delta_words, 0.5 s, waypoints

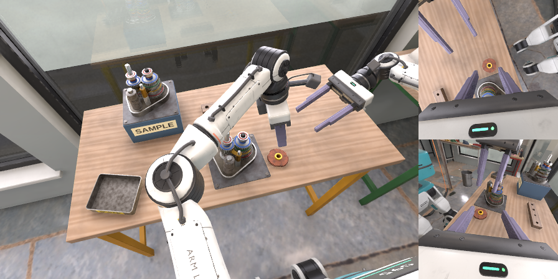R 294 548 444, -82 44 -38, -42 -1 91, 81. L 186 533 375, 29 96 0, 0 0 -100, 60. Base. Camera 684, -4 83 56, 100 5 0

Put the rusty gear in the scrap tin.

R right 0 tipaway 0 L right 16 down 108 near 2 cw 2 tipright 3 open 33 B500500500
